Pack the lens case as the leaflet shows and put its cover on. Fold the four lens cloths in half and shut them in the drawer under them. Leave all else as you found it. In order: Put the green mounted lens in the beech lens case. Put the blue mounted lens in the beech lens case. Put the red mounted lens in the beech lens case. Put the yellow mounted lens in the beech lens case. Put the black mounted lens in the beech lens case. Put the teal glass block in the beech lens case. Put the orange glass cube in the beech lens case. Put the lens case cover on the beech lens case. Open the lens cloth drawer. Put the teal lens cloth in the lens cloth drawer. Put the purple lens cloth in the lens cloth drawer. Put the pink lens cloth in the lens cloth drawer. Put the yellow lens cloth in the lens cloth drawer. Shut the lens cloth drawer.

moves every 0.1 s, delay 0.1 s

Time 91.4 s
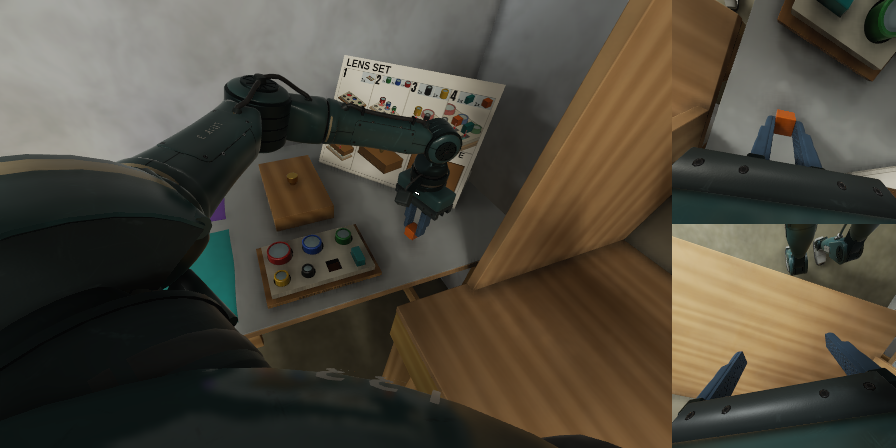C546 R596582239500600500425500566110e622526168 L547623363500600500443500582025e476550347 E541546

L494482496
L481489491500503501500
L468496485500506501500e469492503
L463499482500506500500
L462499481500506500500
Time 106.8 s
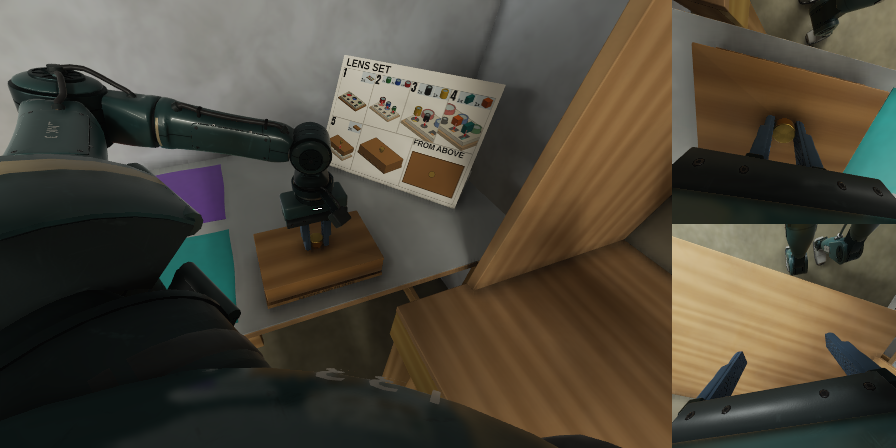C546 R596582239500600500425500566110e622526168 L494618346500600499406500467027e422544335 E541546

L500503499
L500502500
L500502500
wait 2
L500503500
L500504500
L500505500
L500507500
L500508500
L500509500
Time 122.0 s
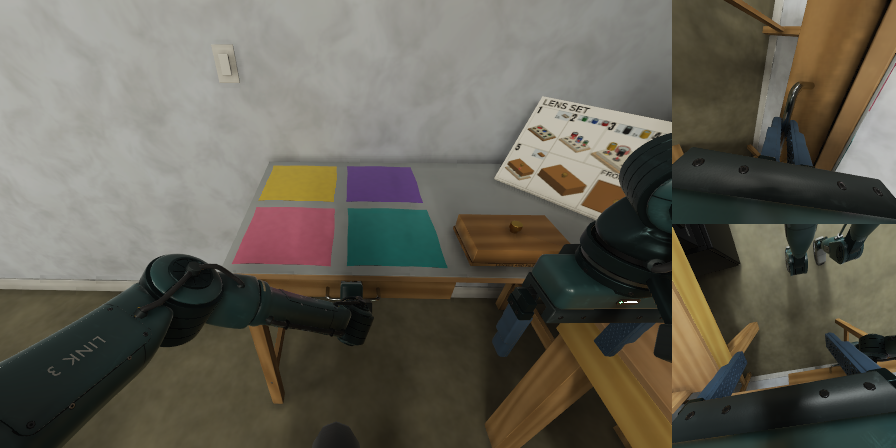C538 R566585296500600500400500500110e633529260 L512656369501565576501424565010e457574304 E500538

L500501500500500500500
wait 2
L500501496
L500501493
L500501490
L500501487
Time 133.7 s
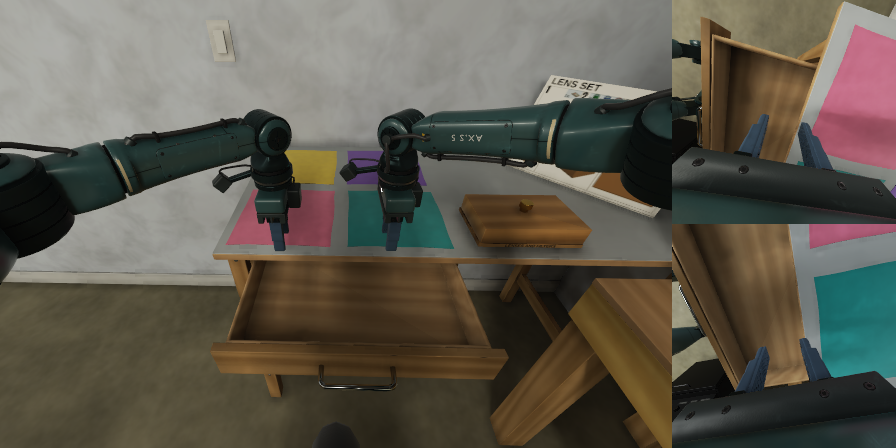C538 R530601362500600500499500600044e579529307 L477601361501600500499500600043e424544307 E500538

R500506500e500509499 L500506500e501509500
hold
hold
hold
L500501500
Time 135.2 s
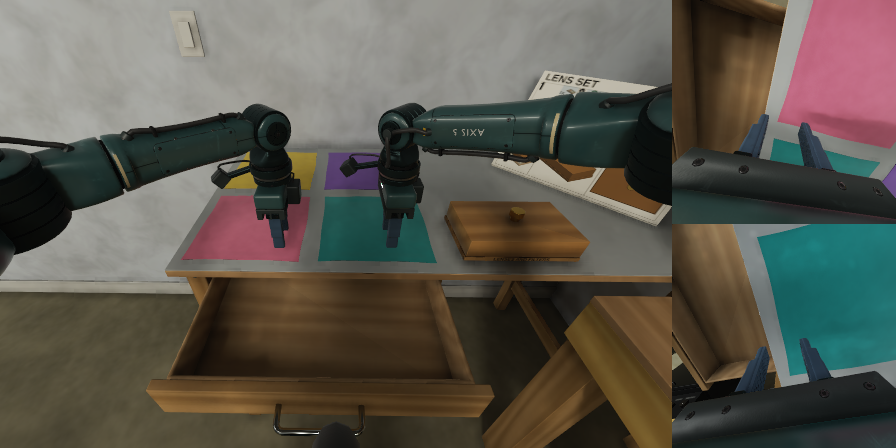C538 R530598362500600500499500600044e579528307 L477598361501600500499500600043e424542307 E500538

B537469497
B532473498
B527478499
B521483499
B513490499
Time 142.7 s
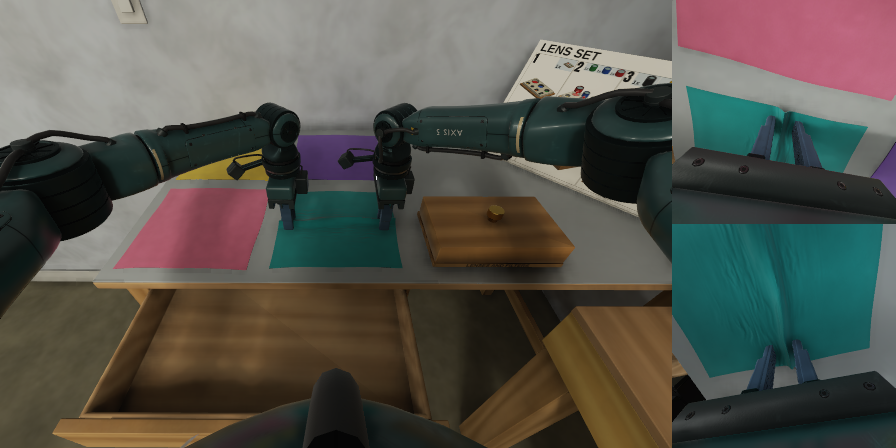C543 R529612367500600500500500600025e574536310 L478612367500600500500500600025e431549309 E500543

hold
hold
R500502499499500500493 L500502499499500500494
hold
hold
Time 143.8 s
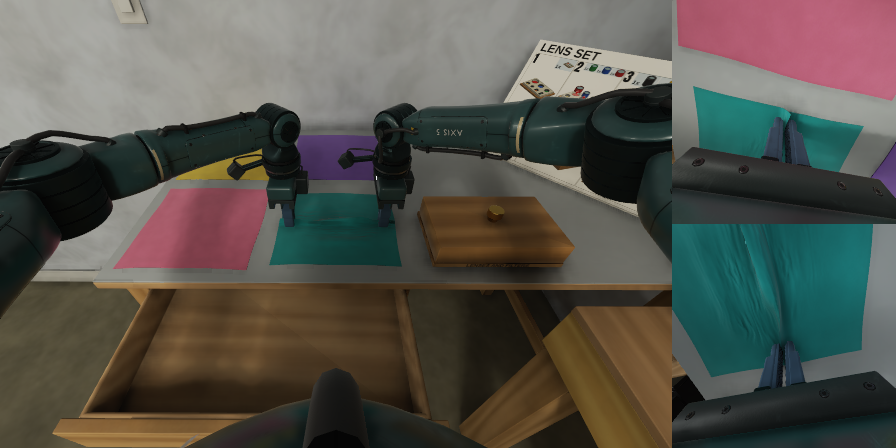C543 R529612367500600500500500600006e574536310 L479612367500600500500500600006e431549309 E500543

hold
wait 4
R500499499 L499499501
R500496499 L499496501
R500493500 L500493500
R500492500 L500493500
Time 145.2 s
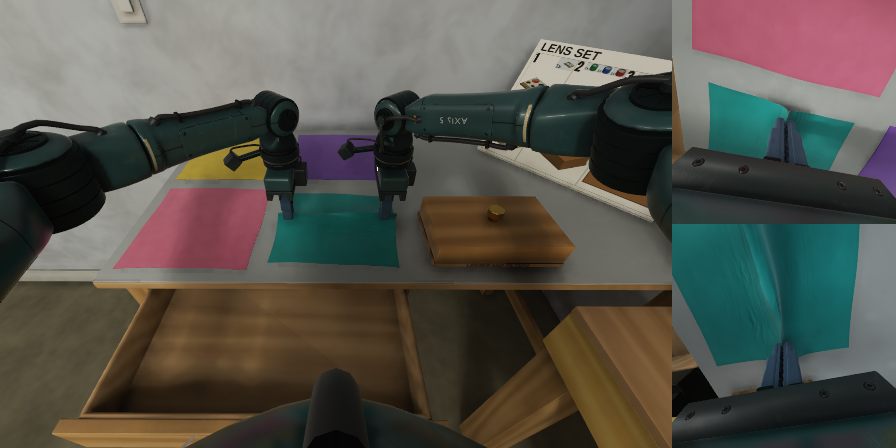C544 R529606367500600500500500600002e574533310 L478606367500600500500500600002e430545309 E500543

R501480500 L500479500
R500480500 L500480500
R500480501e498486498 L500480500
R500480500e499487498 L500480500
R500480500 L500480500
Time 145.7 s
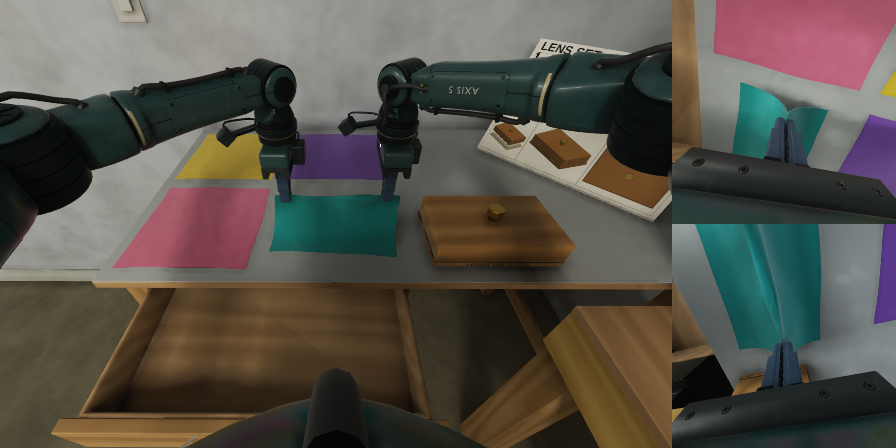C544 R529595367499600500500500600002e575527308 L478595367500600500500500600002e430540309 E500543

R500481500 L500481500
R500480500 L500481500
R500483496 L500482496
R500486492 L500486491
R500487490 L500487490
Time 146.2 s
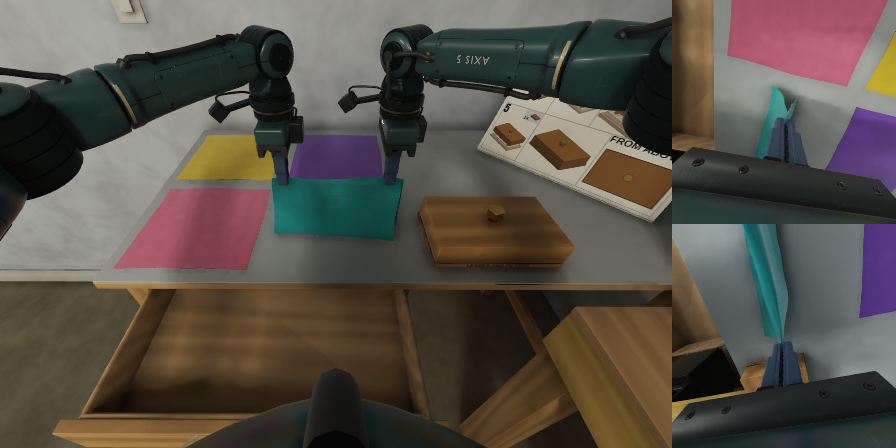C543 R529584366500600500500500600002e575522307 L478584366500600500500500600002e430535308 E500543

R500487490 L500487490
R500487490 L499487490
R500488491 L500488491
R500493494500500499500 L500493494
hold
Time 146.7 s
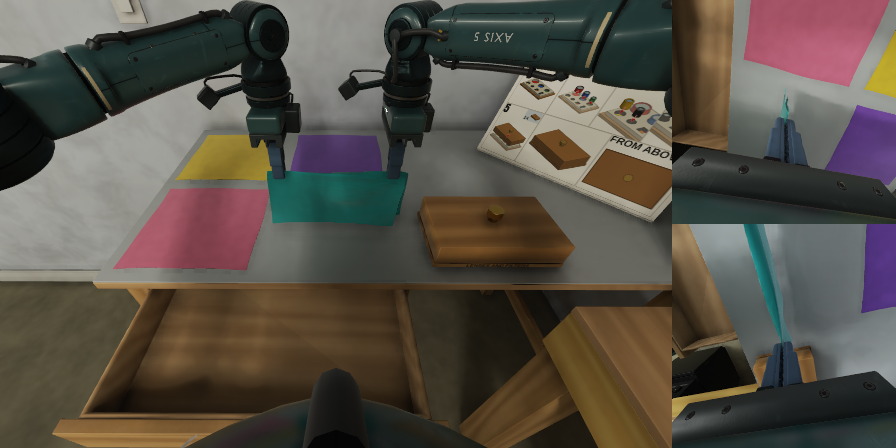C543 R529577361499600500500500600002e579517305 L478577360500600500500500600002e426532307 E500543

hold
hold
hold
hold
hold
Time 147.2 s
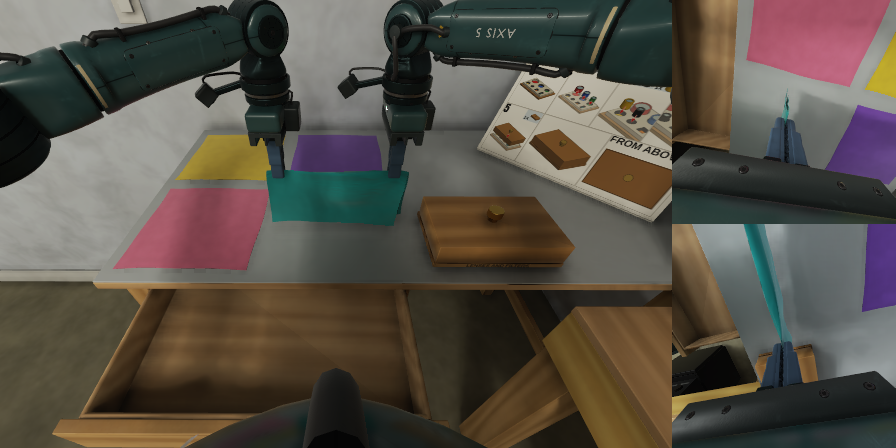C543 R529577360500600500500500600002e579517305 L478576360500600500500500600002e426531307 E500543

hold
hold
hold
hold
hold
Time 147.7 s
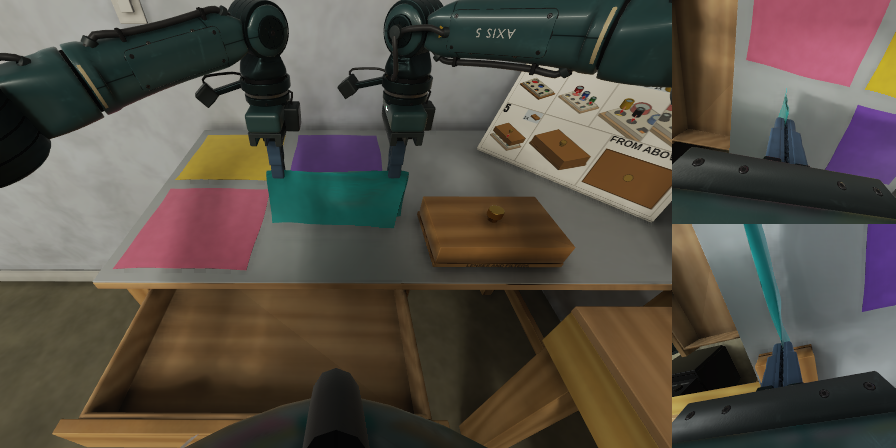C543 R529577360500600500500500600002e579517305 L478577360500600500500500600002e426531307 E500543

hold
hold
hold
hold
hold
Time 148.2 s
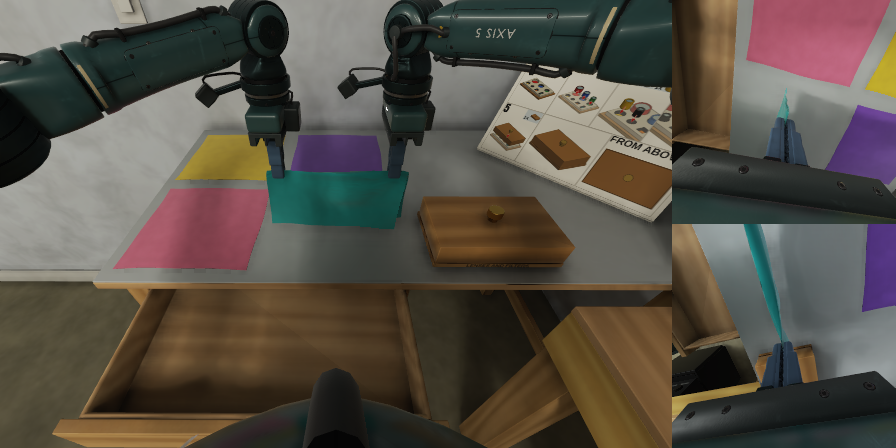C543 R529577360500600500500500600002e579517305 L478577360500600500500500600002e426531307 E500543

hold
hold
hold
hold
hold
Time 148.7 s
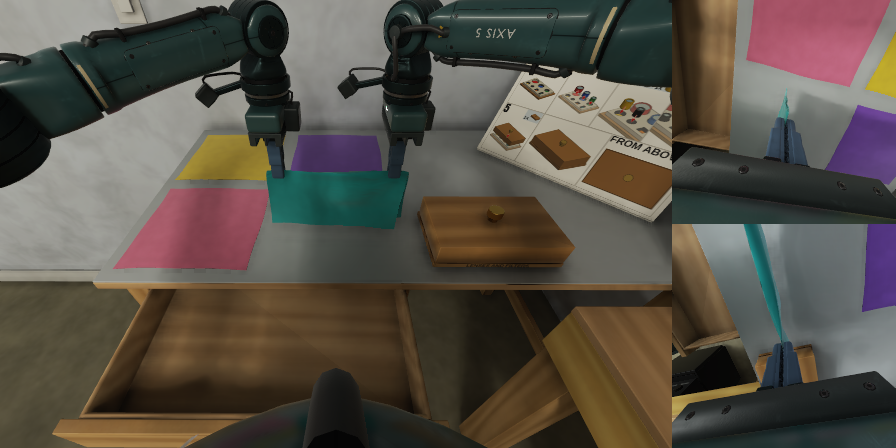C543 R529577360500600500500500600002e579517305 L478577360500600500500500600002e426531307 E500543

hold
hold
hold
R499499493 L499499493
R499499486 L498499486
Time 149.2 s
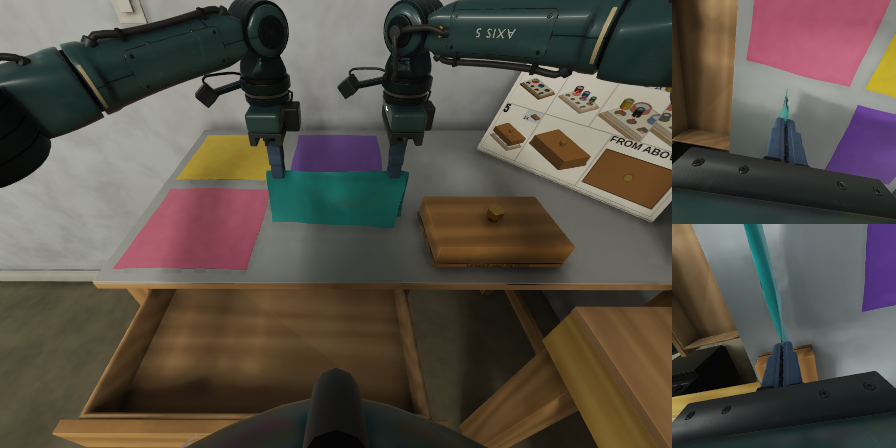C543 R529577360500600500500500600002e579517305 L478577360500600500500500600002e426531307 E500543

R499498483 L498499483
R498499482 L498499482499499500500e488496495
R498500479500500500500 L498500479
R497500476e511491492 L497499476
R497499475e510490492 L497499475
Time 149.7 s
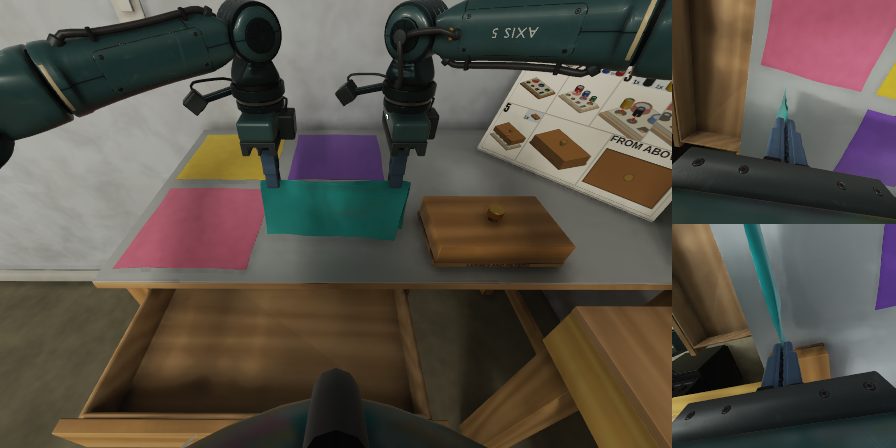C544 R528576351500600500500500600002e585514302 L477576350500600500499500600002e419530304 E500543

R497500475e510493493 L497500475
R497500476e509494493 L497500475
R497500475 L497500475
R498500475 L496500475
R498500476 L497501475
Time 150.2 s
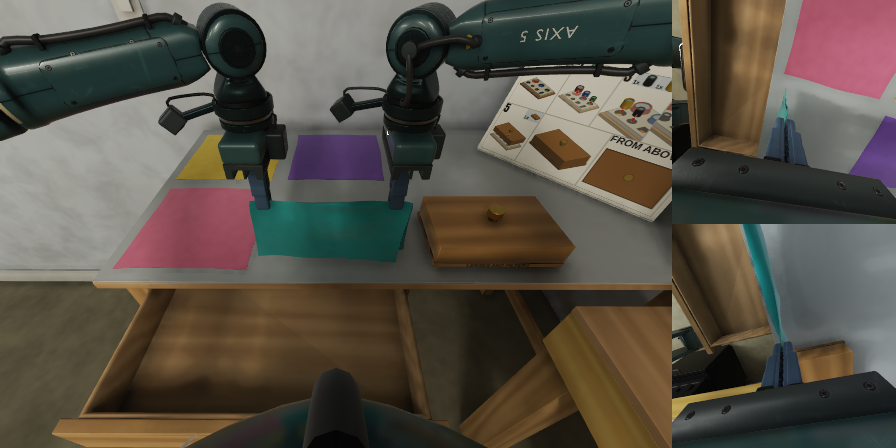C543 R526576337500600500500500600002e590510298 L476576336500600500499500600002e411530300 E500543

R498504479 L498504479
R499508483 L499508483
R500510485 L500510485
R500511486 L500511486
R500515491 L500515491
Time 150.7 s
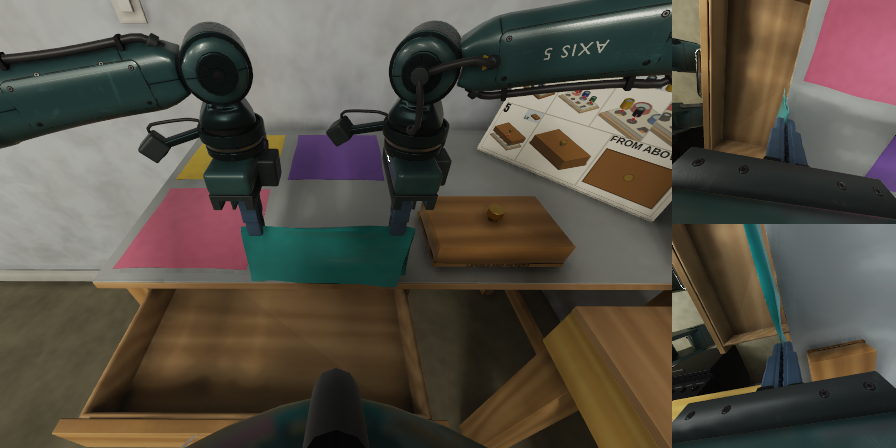C544 R525579326500600500500500600002e593509296 L475579325500600500499500600002e406532298 E500543

R500519497 L500519497
R500521499e499505504 L500521499e498506500
R500521499e498505504 L500521499
R500520499e499507504 L500521499
R500521500e498509505 L500521499
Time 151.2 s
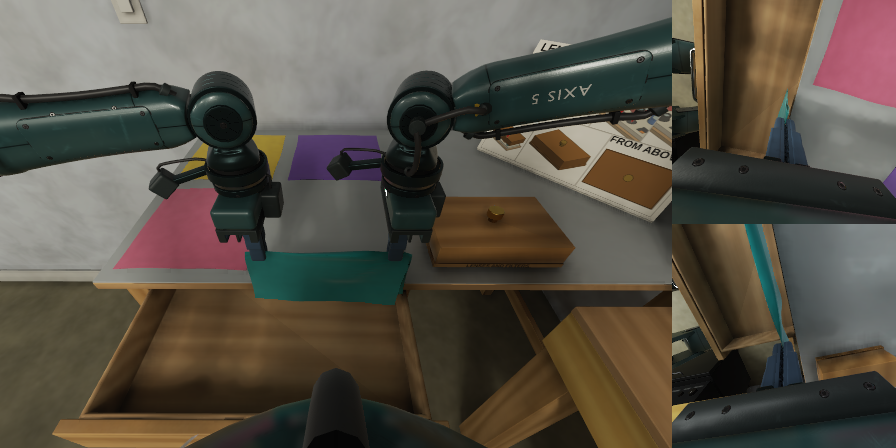C543 R525589323500600500500500600002e593512298 L475589323500600500499500600002e404536298 E500543

R500521499e498509505 L500521499
R500520498e499507504 L500520499
R500518497 L500518497
R500516496 L500515495
R500515495 L500514494
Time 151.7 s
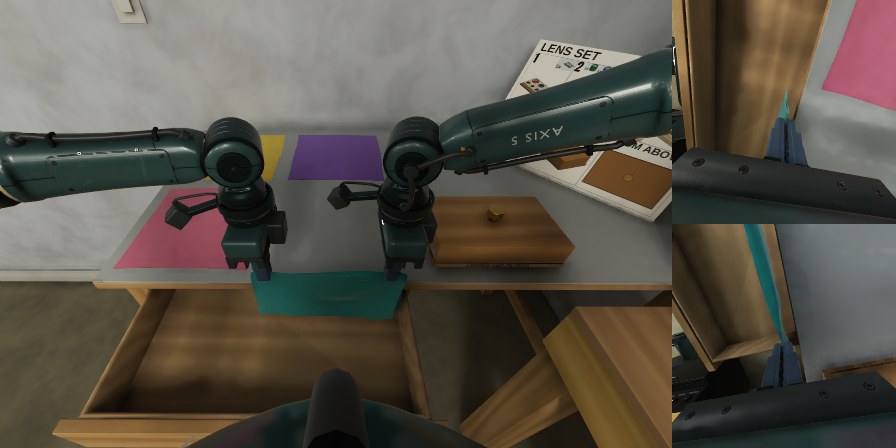C543 R525600322500600500500500600002e591517300 L475601322500600499499501600002e404541298 E500543

R500514494 L500514494
R500512492 L500512493
R500510490 L500510491
R500508490 L500508490
R500508490 L500508490
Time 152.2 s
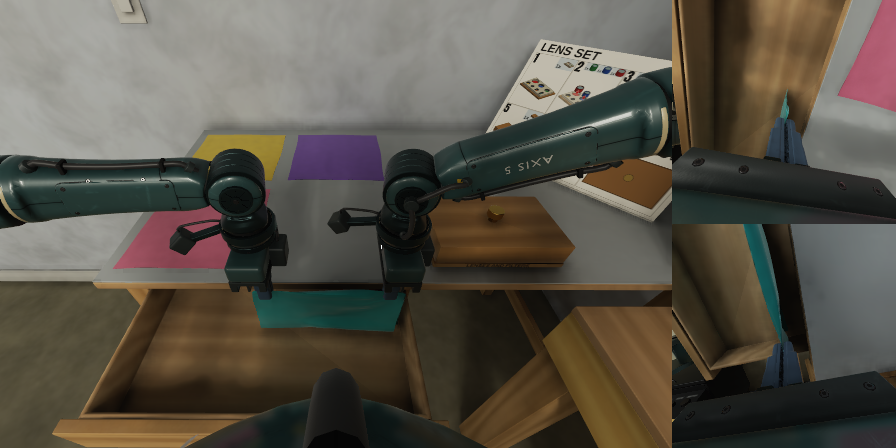C543 R525608318500600500500500600002e591520302 L475608318500600500499500600002e404545298 E500543

R500508491 L500508490
R500508491 L500508490
R500508490 L500508490
R500508490 L500508490
R500508490501499501500 L500508490
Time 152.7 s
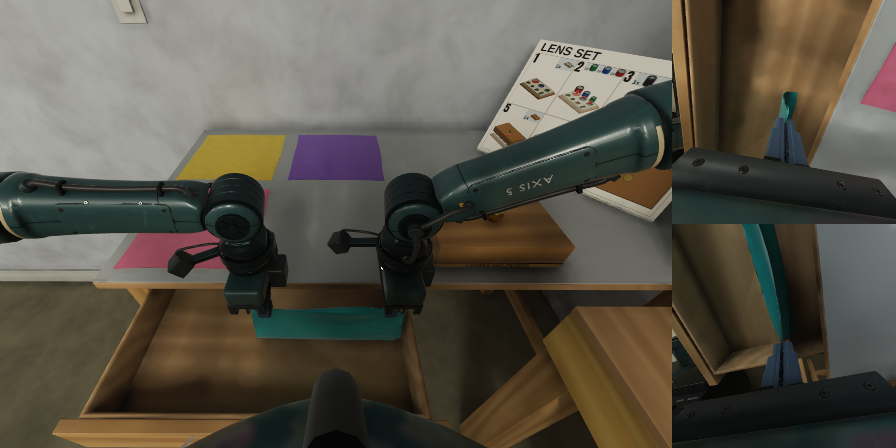C543 R525612313500600500500500600002e590521302 L475612313500600500499500600002e403547297 E500543

R500509490 L500509490501500499500
R500509490501500500500 L500509490
R500508490e495499502 L499509490501500500500
R500508490501500500500 L500509490
R500509491 L500508490501500500500
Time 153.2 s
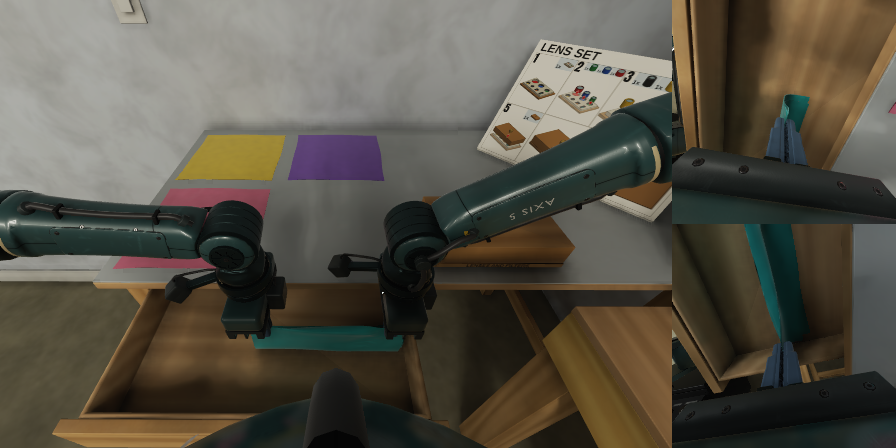C543 R525617307500600501500499600002e589523303 L475617307500600501499499600002e402550296 E500543

R501509490501500500500 L500508490
R500509490 L500509490501500500500
R500509490501500500500 L500509490e500503500
R500508490 L500509490501500500500e500503500
R500508491502500500500 L500508491502500500500e501503500
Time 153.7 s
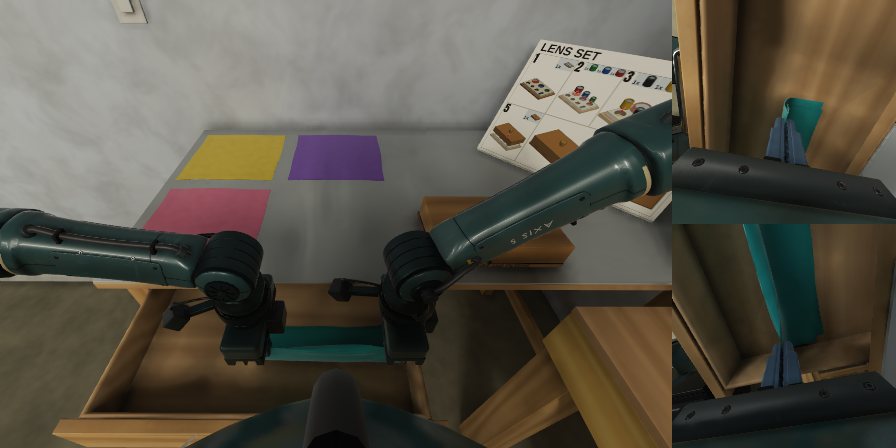C543 R525622302500600503499497600002e588525305 L475622301500600503499497600002e402553295 E500543

R500507492 L500507492
R500507493502500500500 L500506492501500500500
R500507492502500500500 L500507492502500500500
R500507492502500500500 L500507492
R500507493 L500507492501500500500
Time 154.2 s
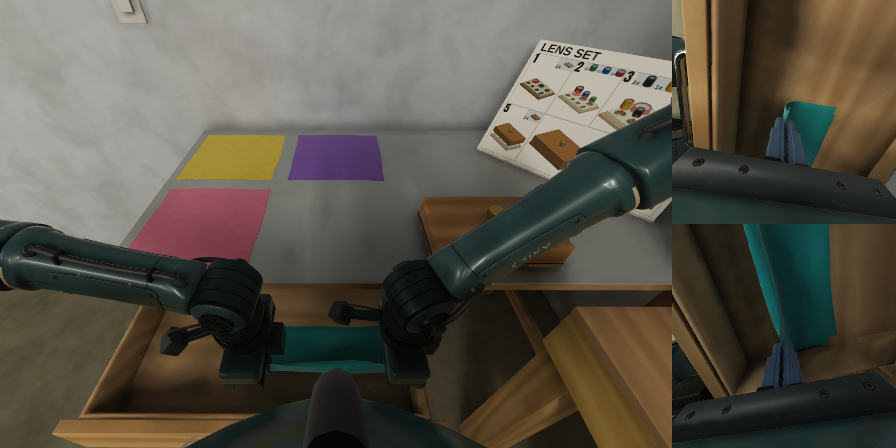C543 R525627297500600506499494600002e585528306 L475626297500600506499494600002e402555295 E500543

R500507492501500500500 L500507492502500500500
R500506492502500500500e498511502 L500506493
R500505494502500500500e502514501 L500505494501500500500
R500504496e504511501 L500504495501500500500
R500504496501500500500e500508501 L500504495502500500500
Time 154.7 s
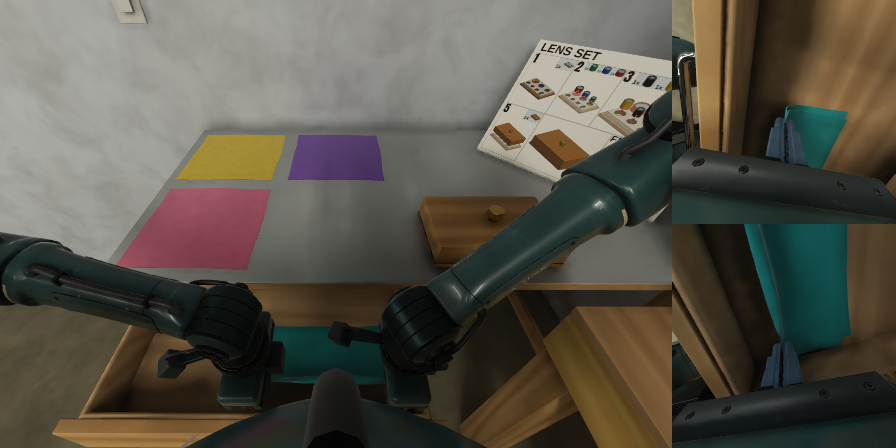C543 R525630293500600510500490600002e584533307 L475630293500600509499491600002e402558295 E500543

R500504496502500500500 L500504496
R500504495502500500500 L500504496501500500500
R500503496 L500503496
L500502497
hold
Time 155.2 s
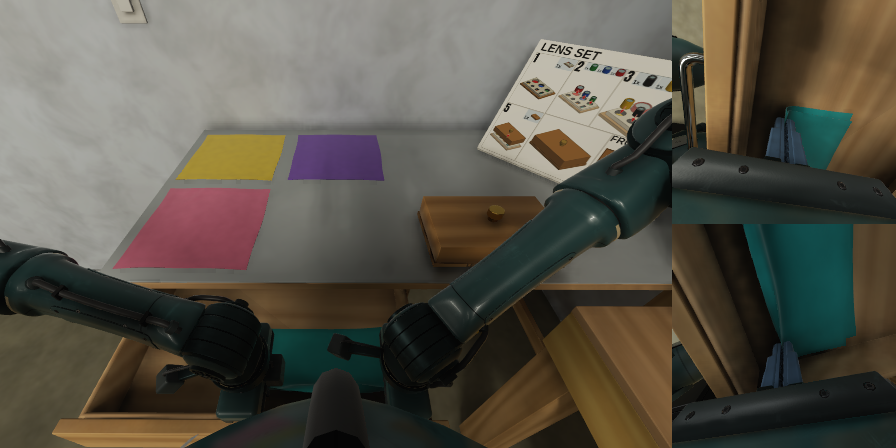C543 R525632291500599512500488599002e584536308 L475632290500599511499489599002e403560295 E500543

hold
R500500500
hold
hold
L500500500501500500500
R500500500500500500517 L500500500501500500516
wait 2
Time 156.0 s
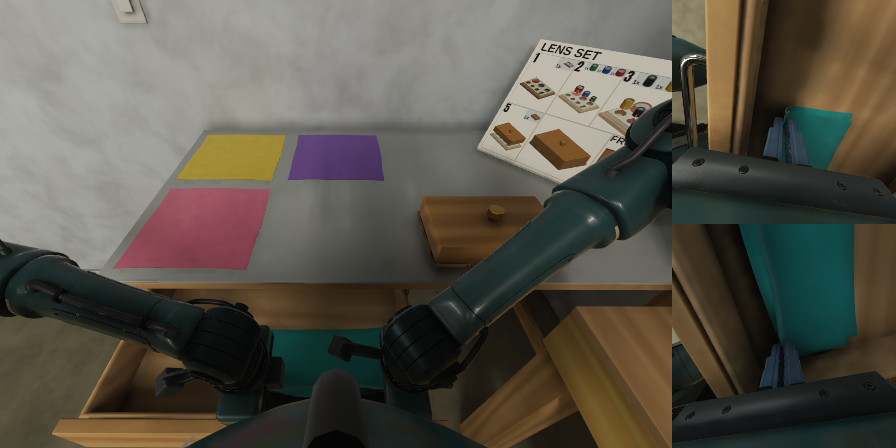C543 R525632291500599512500488599009e584536308 L475632290500599512499488599010e403560295 E500543

hold
hold
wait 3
R500496499 L500496500499500500500
R500492499 L499491499
R500490499499500500500 L499490499
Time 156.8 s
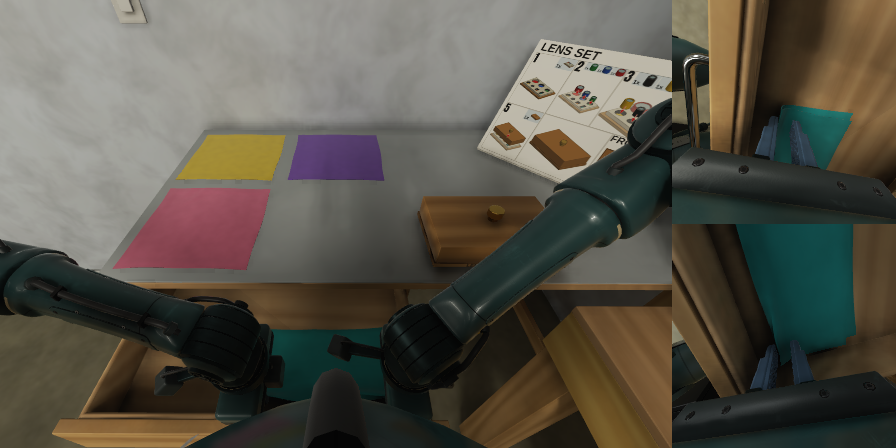C544 R525631290500599512500488599019e584536308 L475631290500599511499489599018e403560295 E500543

R500489499 L500490499
R500490499499500500500 L500490500499500500500
R500489500 L500488500
R500481503 L500481503
R500472506502500500500 L500473507502500501500
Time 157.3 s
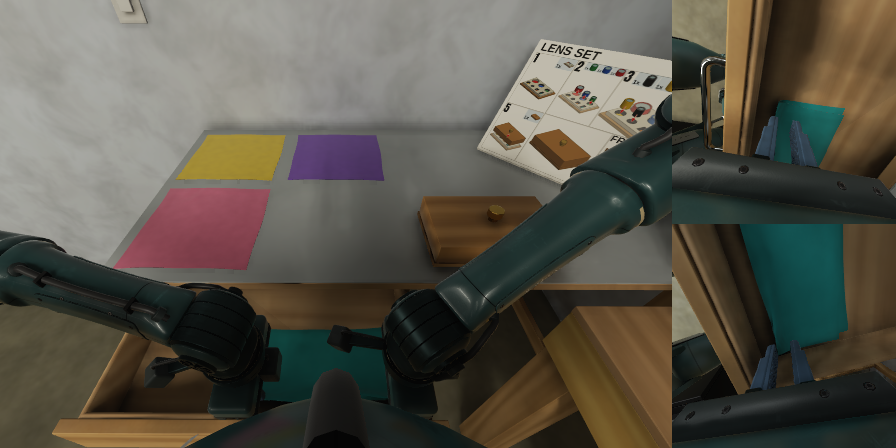C544 R525625290500599510500490599019e586531307 L475624290500599510499490599018e402557295 E500543

R501469508e507474491 L500469508
R501469509502500499500 L500469508502500500500
R500469508502500500500 L500469509503500500500
R500471508502500500500 L499471508
R500482505 L500482505
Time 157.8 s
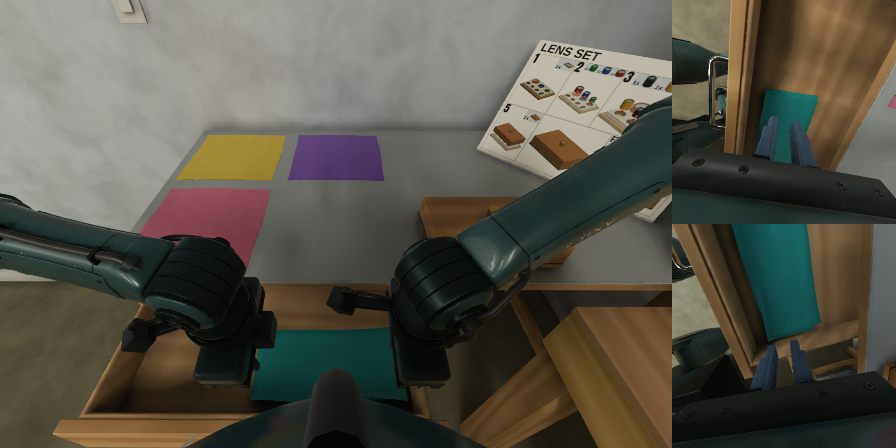C543 R526607294500599514500486599019e590519302 L475607294500599515499485599018e401547296 E500543

hold
hold
hold
R501494519502500500497 L502494518503500500500
R503488537504500500500 L503488537505500500497e500489500
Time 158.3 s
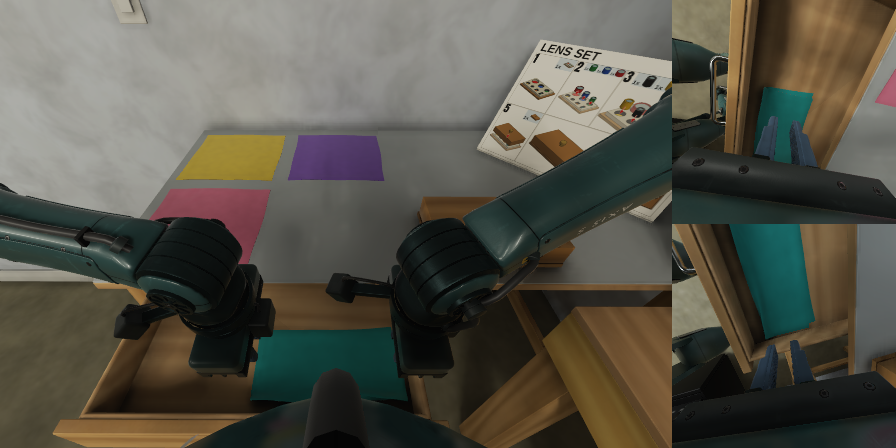C543 R525604296500599515499485599019e591516300 L475604296500599515500485599018e401544296 E500543

R504486543505500500500e509493492 L503486544505500500500e501487500
R504486542505500500497e506493494 L503486542505501500500
R503486542505500500500 L503486542505500500500
R503487542505500500500 L503487542505500500496
R503486542505500500500 L503486542505500500500
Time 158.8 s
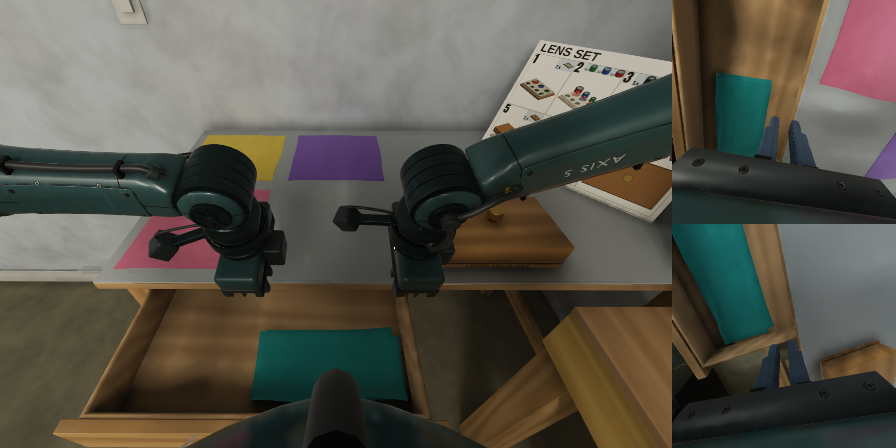C543 R527596320500597524500476597013e596514297 L477596320500597524500476597011e402539297 E500543

R503487542506500500500 L503487543506500499500
R502495543507500500500 L502494544507500499500
R501503545507500500497e492504506 L501502544507500500500
R501506546507500500500 L501506545507500500500e512502507
R500505545507500500500 L501506545507500500503e512502507
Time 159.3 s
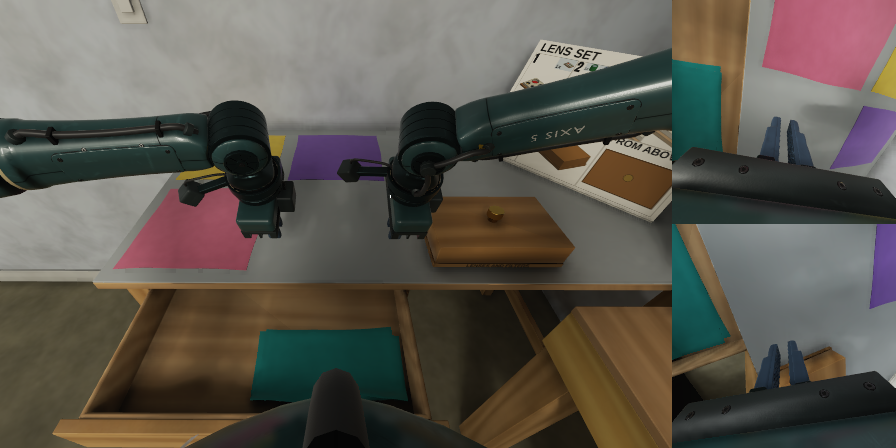C543 R529593344500594535500465594010e595515298 L478593344500594535500465594011e406538299 E500543

R500505544507500500500 L502506545508500500500e512505507
R500505545508500500500 L501507545508500500497e513505507
R500506545507500500500 L501506545507500500500
R500506545507500500500 L502505545507500500500
R500505545508500501500 L502506545507500500500
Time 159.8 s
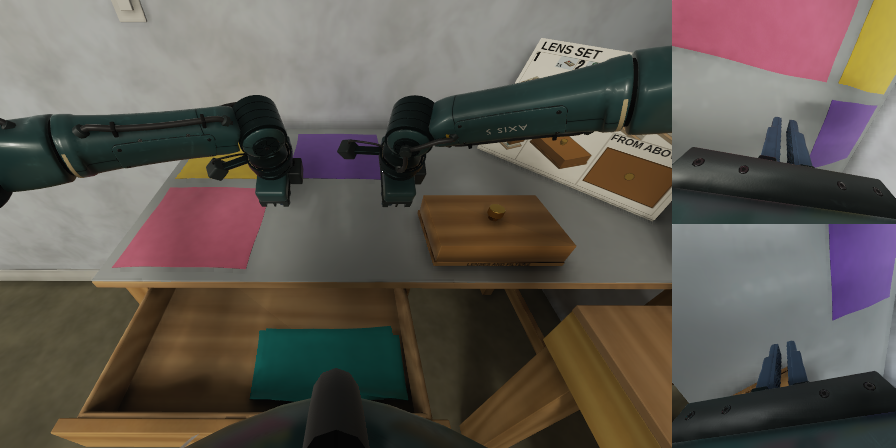C543 R529595369500588547500453588010e588520303 L478595369500588547500453588009e414540303 E500543

R500505545508500500500 L501506545508500500500
R500505545507500500500e480514510 L502505545508500499500
R500505542507500500500 L502505542507501499500
R500503526 L501503525
L501501507502500500500
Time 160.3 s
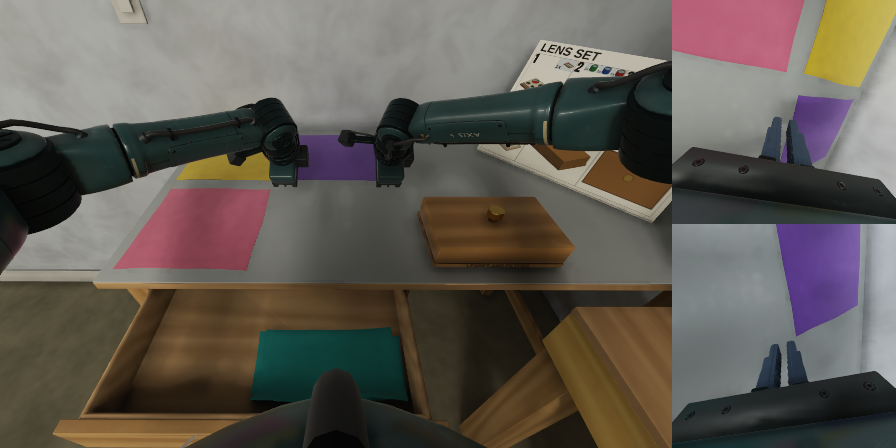C544 R529599393501582558500442582010e578530308 L478599393500582557500443582009e425545308 E500543

L500500500
hold
hold
hold
R499503510502500501503 L500503510502500500503
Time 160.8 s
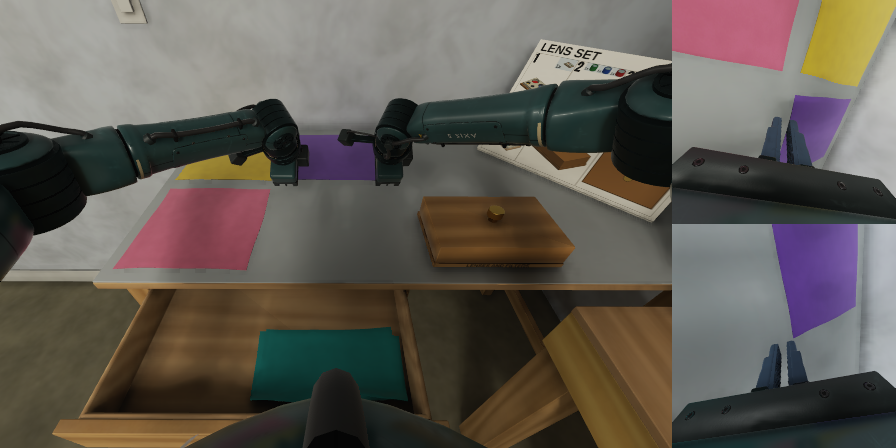C544 R529599393500581558500442581010e577531309 L479599393500581558500442581009e426546308 E500543

R499506521504500501497 L500506521504500500503
R499508525505500500500 L501508525504500500495
R500507524505500500493 L501506524504500500494
R500507524505500500500 L501506523505500500500
R500507524505500500495 L500507524505500500495
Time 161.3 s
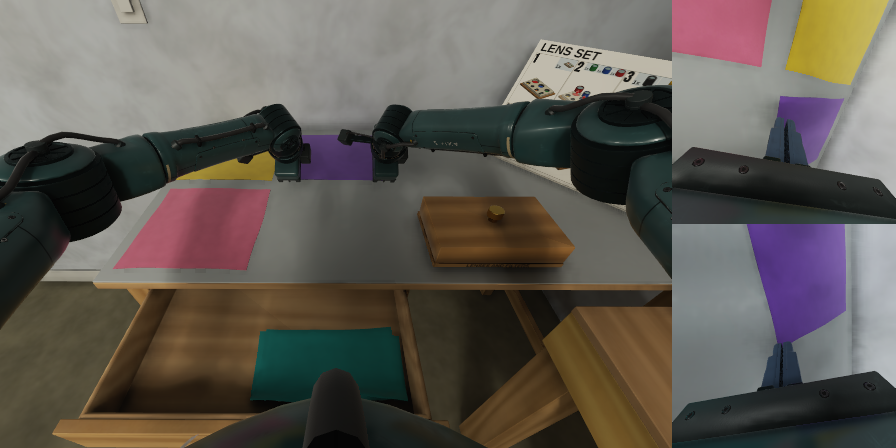C543 R529602405500577564500436577001e571537311 L479602405500577564500436577003e433549309 E500543

R499507524504500500500 L500507524505500500500
R499507523504500500500 L501506523505500500500
R500507515 L501507515
R500507508 L500508507
R500506505501500500500 L500506505
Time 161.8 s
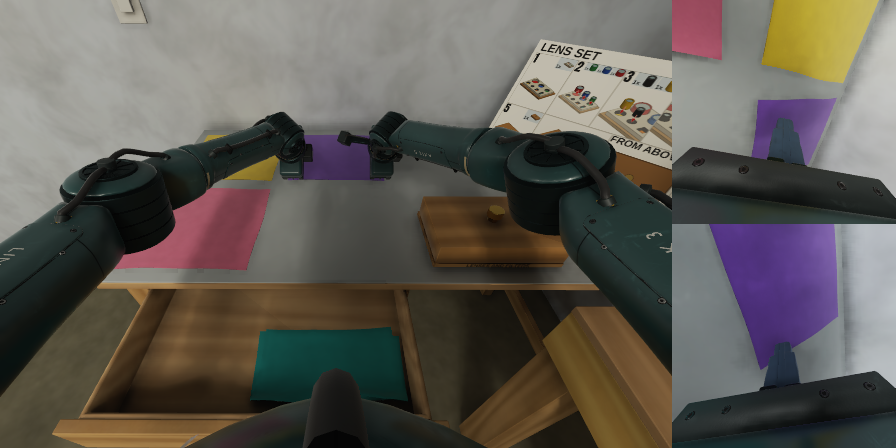C544 R529606415500573569500431573000e560548311 L478606415500573569500431573000e447554310 E500543

R499507503 L500506504
R501504502 L500505502
R500501501
hold
L501499500
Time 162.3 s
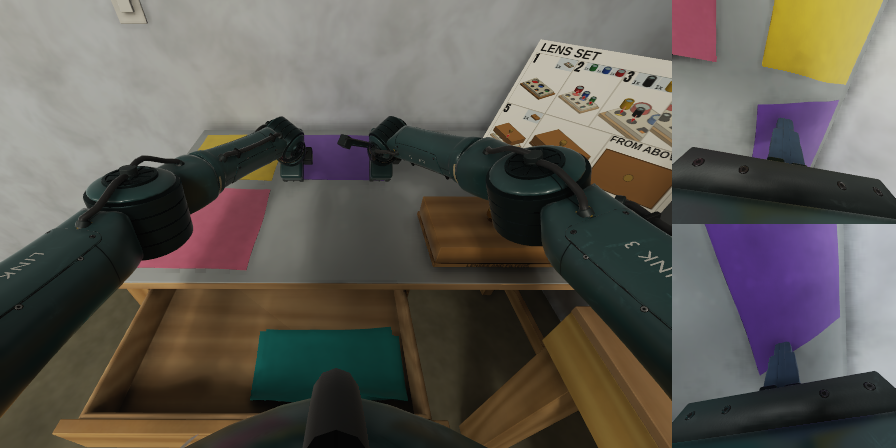C543 R529608417500572569500431572000e556551311 L478608417500573569500431573000e451556310 E500543

hold
R500500500
R500501500 L500500500
R500502500 L500502500
R500503500 L500503500
R500503500 L500503500
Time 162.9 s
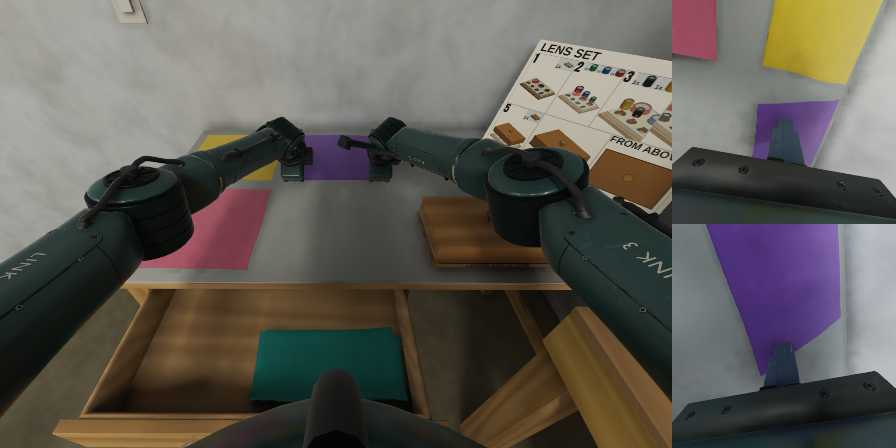C543 R529609417500572569500431572000e556552311 L478609417500572569500431572000e452556310 E500543

R500502500 L500502500
R500501500
hold
hold
R500501500 L500502500
R500502500
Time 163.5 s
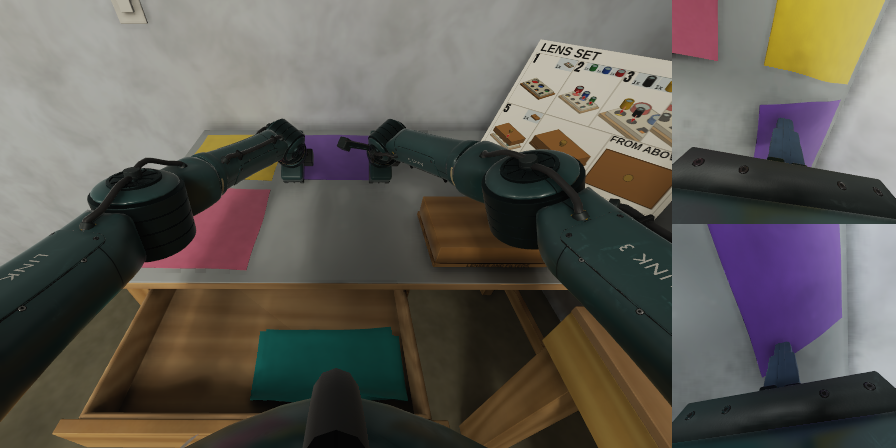C543 R529610417500572569500431572000e555552311 L478610417500572569500431572000e452557309 E500543

R500502500 L500501500
hold
hold
R500501500 L500502500
R500502500
hold
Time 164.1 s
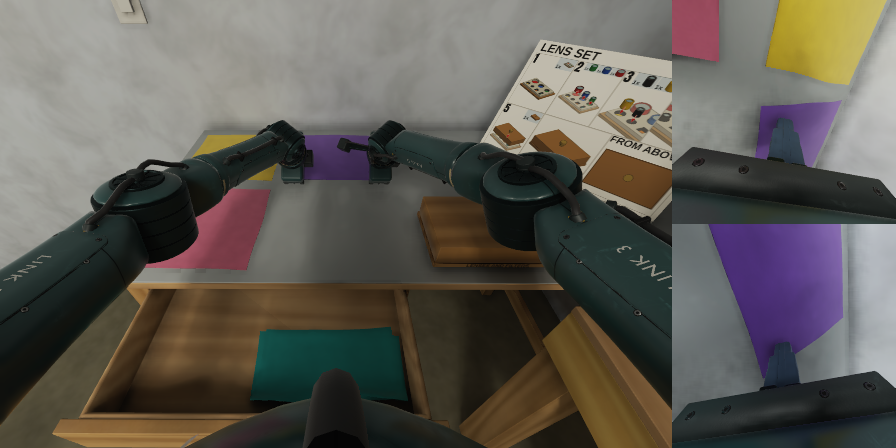C543 R529610417500572569500431572000e555553311 L478610417500572569500431572000e453557309 E500543

L500502500
hold
hold
R500502500
L500503500
hold
R500503500
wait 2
R500502495 L500502495
R500502490 L500503490
R500502488 L499503487e475495502
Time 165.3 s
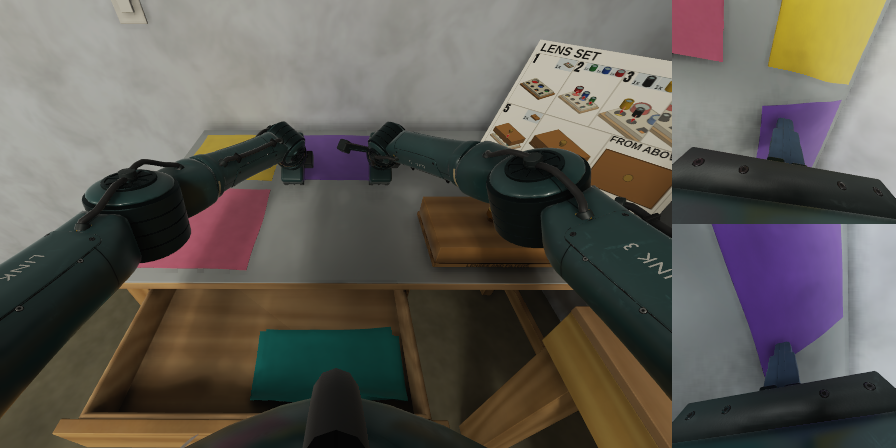C543 R529610416500572570500430572000e557552311 L478610415500572569500431572000e450557309 E500543

R500503487 L499503487
R501502487 L500503487
R501503487 L500503487
R500503487 L500503487
R500503487 L499503487
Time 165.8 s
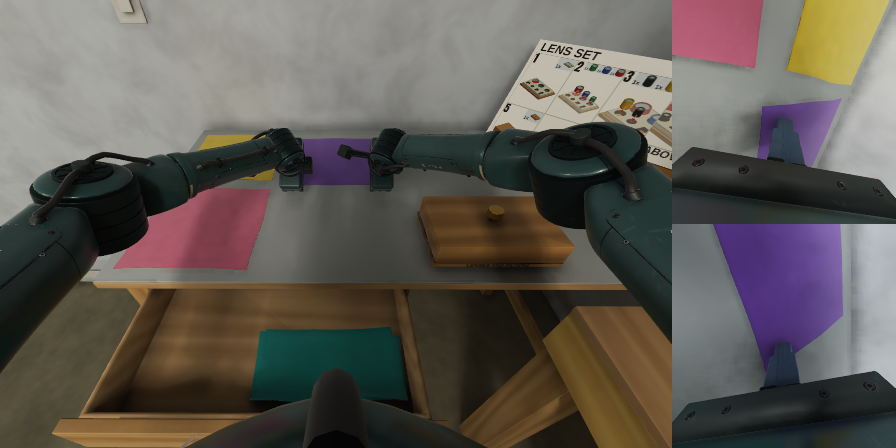C543 R529610409500572570500430572000e566545311 L479610409500572570500430572000e439555310 E500543

R500503487 L499503487
R501503488e507490499 L499503488
R501503492 L499503492
hold
hold
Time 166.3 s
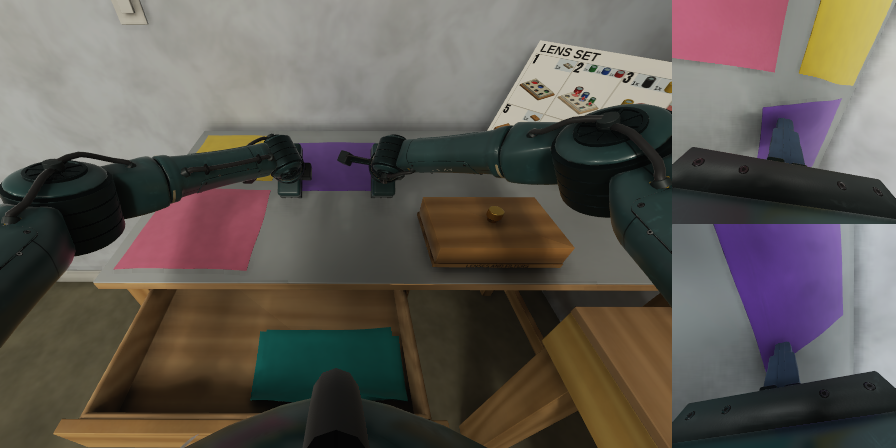C543 R529611405500572570500430572000e570541311 L478610404500572570500430572000e433554309 E500543

R500503489e509499499 L500503489
R500502479e518496497 L500503479
R500502475e519494496 L499503475
R500502476e517494496 L499503476
R500502476 L499503476
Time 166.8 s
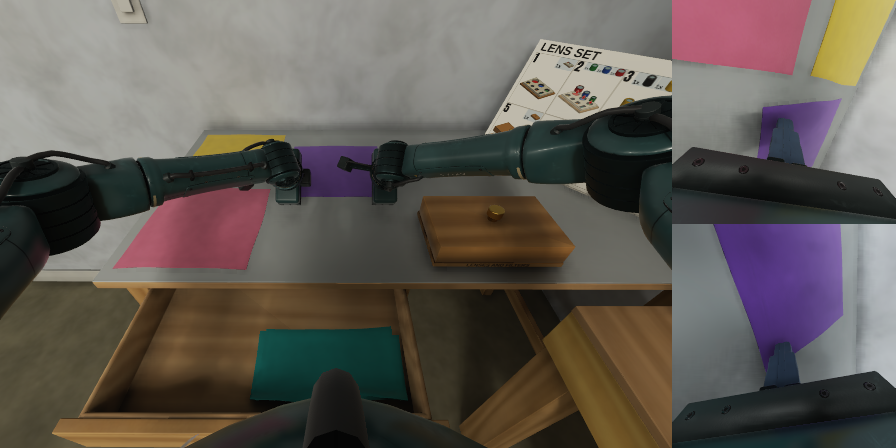C543 R529610397500572570500430572000e576539310 L478610396500572570500430572000e427553308 E500543

R501502476 L499503476
R501502476 L500503476
R501502476 L500503475e486496495
R500502476 L499503475e488496496
R501502475 L499503475
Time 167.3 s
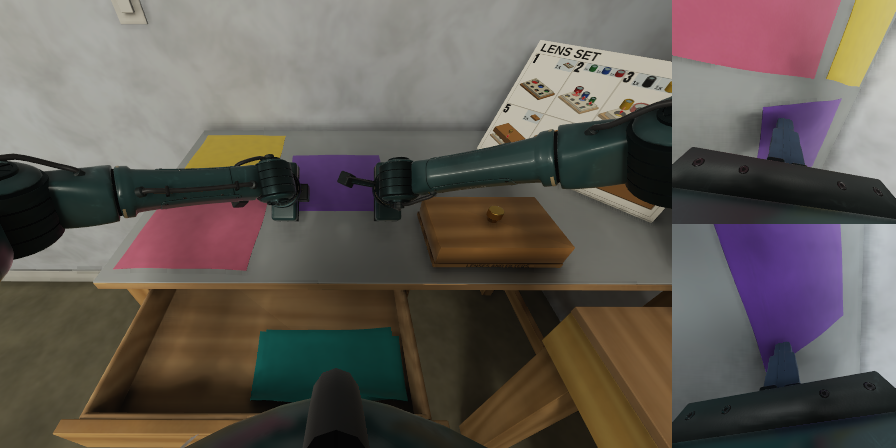C543 R529611384500572569500431572000e583536308 L479610384500572570500430572000e419552305 E500543

R501502475 L499503476
R501502476 L499503476
R500501476e506494497 L500503475
R500501476 L499503475
R500501477 L499503475
